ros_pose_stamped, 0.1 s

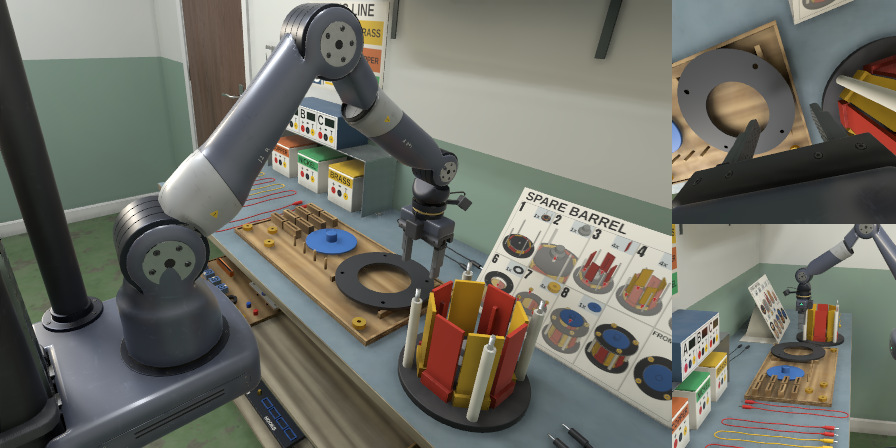R 566 -63 124, 0 0 -100, -3 -100 0, 72. Base. Camera -73 -557 605, 56 70 -45, 79 -61 4
pose: {position: {x: 0.5660, y: -0.0633, z: 0.1237}, orientation: {x: -1.000, y: 0.016, z: -0.002, w: 0.002}}
gripper: {position: 0.0722}
base: {forward: 0.0000, left: 0.0000, turn_left: 0.000}

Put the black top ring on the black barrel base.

pose: {position: {x: 0.5661, y: -0.0560, z: 0.0769}, orientation: {x: -1.000, y: 0.003, z: -0.005, w: 0.001}}
base: {forward: 0.0000, left: -0.0001, turn_left: 0.000}
